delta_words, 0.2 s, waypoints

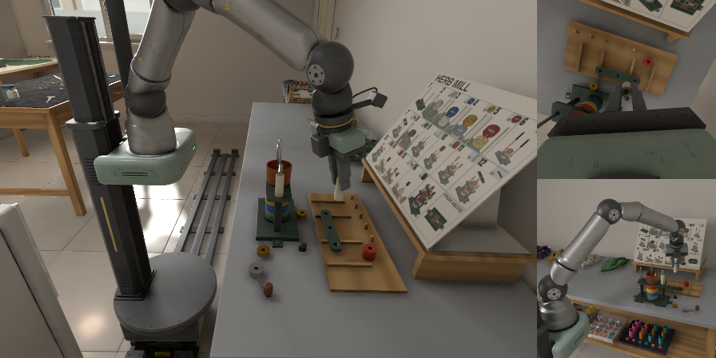R 154 275 518, 25 97 8, 36 -1 -93, 16. Base. Camera 1240, 1 47 88, 100 -3 0

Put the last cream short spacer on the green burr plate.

R left 50 up 48 away 72 ccw 23 close 7 B500500500
